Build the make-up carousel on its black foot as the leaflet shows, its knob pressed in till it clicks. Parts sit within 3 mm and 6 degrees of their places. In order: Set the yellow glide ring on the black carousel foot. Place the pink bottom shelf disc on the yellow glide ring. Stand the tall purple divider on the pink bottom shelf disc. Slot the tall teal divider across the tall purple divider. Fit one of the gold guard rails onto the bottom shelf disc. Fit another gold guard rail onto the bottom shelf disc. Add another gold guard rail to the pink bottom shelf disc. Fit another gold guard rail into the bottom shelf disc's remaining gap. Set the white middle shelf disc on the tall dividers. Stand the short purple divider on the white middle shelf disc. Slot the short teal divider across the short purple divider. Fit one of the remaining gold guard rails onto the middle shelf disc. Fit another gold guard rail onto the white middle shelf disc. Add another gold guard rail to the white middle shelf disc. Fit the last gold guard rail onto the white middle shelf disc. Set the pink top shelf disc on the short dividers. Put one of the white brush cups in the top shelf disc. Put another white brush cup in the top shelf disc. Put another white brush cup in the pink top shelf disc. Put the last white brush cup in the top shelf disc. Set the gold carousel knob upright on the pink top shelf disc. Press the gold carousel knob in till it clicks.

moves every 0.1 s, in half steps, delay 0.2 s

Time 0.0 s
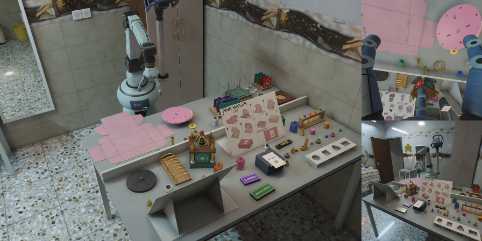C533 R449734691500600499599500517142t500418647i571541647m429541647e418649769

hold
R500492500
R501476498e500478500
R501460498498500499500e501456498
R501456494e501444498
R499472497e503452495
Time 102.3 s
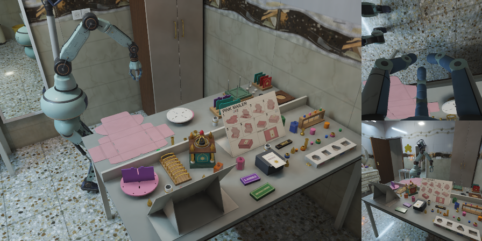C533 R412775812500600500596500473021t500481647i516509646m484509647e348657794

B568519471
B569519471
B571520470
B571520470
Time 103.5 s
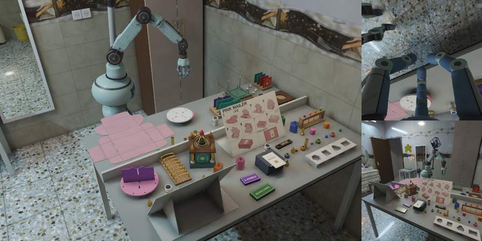C533 R504775817500600500586500448021t500481647i516509646m484509647e437657816

B556516477
B553515478
B550514479
B546513480
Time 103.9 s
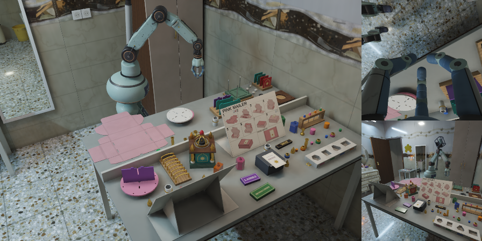C533 R530776814500600500581500442021t500481647i516509646m484509647e464657818

B542512482
B537511484
B533510486
B529509488
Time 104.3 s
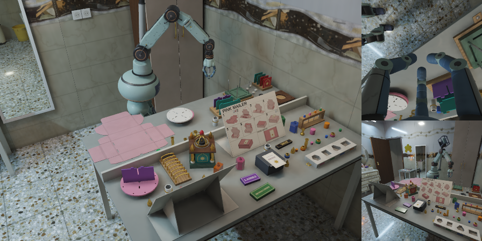C533 R551776809500600500578500437021t500481647i516509646m484509647e485657818

B525507490
B521506491
B514505493
B509503496
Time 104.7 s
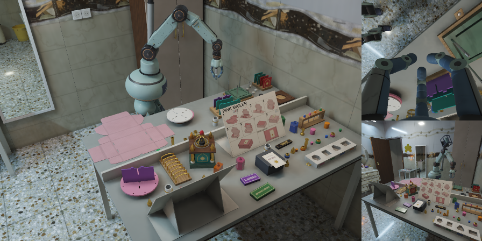C533 R564775806500600500575500434021t500481647i516509646m484509647e498657817

B505501498
hold
hold
hold
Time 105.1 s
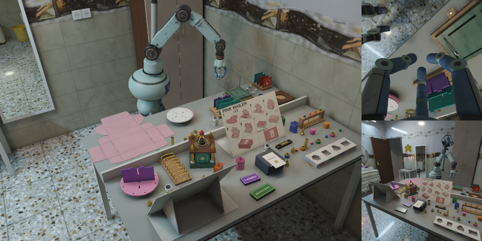C533 R568775805500600500574500433021t500481647i516509646m484509647e503657817

hold
hold
hold
R507484479500504500500
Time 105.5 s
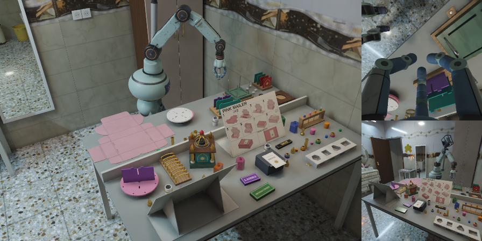C533 R568775805500600500574500433021t500481647i516509646m484509647e503657817

R515466453500508500500
R523456426500514500500
R530456405500518500500
R538476386500522500500
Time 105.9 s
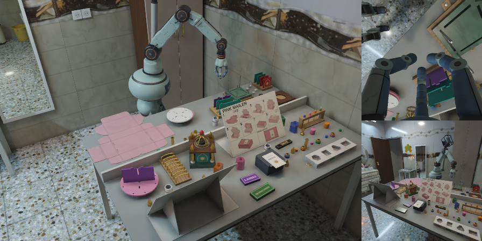C533 R570770798500600500571500430021t500481647i516509646m484509647e502656815

R540498378500522500500
R539514377500522500500
R539520377498522499500
R535520391498520499500
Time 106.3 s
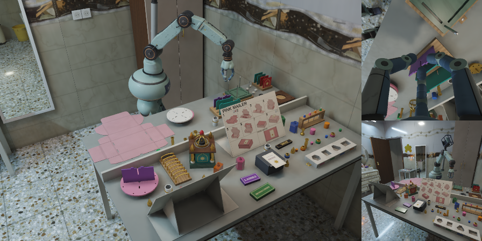C533 R579766773500600500559500419021t500481647i516509646m484509647e507663805

R531518403498518499500
R527516419498516499500
R523514430498514499500
R520510444498510499500
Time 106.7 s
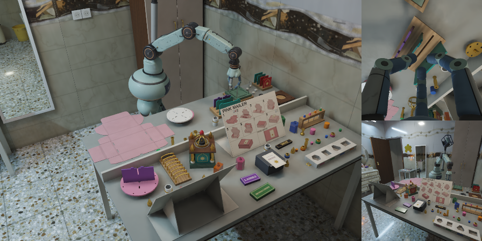C533 R587770749500600500546500411021t500481647i516509646m484509647e514679791

R513508459498508499500
R507504479
hold
R500500500500500500500
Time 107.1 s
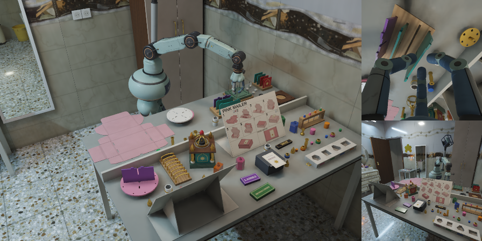C533 R590773739500600500539500408021t500481647i516509646m484509647e518693784

hold
hold
R501520494
R501538489
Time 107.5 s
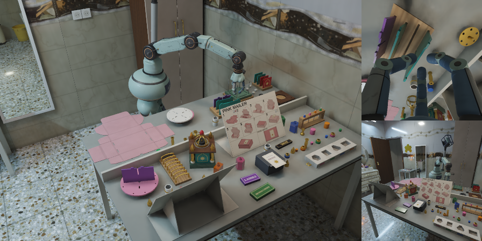C533 R591772738500600500539500408021t500481647i516509646m484509647e518694783

R502552488
R501554489
R499550493
R499542497
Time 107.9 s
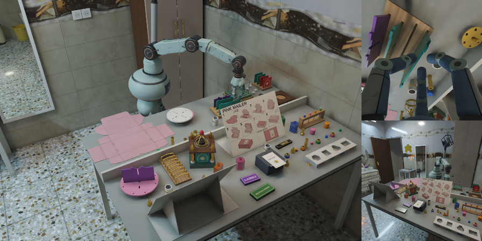C533 R591781736500600500539500408021t500481647i516509646m484509647e519699782

R500532500
R501526503
R502512501
hold
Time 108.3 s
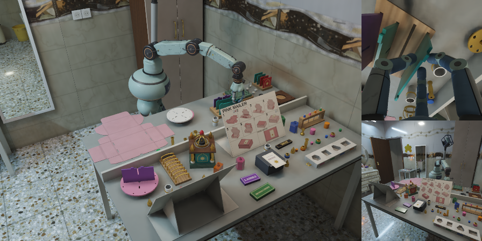C533 R591790736500600500539500408021t500481647i516509646m484509647e520705781

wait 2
Rt500506500i496498500m505497500
hold
Rt500506500i496498500m505497500
Rt500506500i496497500m505497500
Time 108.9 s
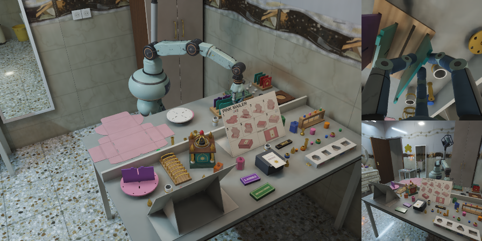C533 R591791736500600500539500408019t500483647i516509646m485509647e520705781

Rt500504500i496497500m505497500
Rt500500499i496497500m506496499
Ri500500499m507496499
Rt500508496i494496496m507495495
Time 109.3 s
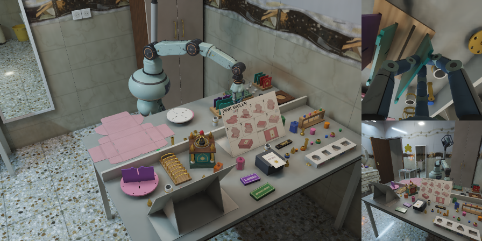C533 R591791736500600500539500408009t500488648i511507647m490507648e520705781

Rt500517492i485491490m516490488
Rt500524487i477486483m523485480
Rt500523487i477485482m523484480
hold
